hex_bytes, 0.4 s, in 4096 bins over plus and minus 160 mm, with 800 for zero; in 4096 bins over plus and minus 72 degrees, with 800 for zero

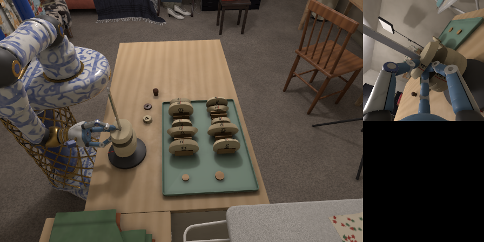R -246 665 536, 100 -2 9, 2 100 -2, 8, tips 0 -17 145, 5 8 141, -6 8 142. Base. Camera 803, 0 75 66, 100 0 0

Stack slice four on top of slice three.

800800800800800800E71800771836878859844783857849800800800
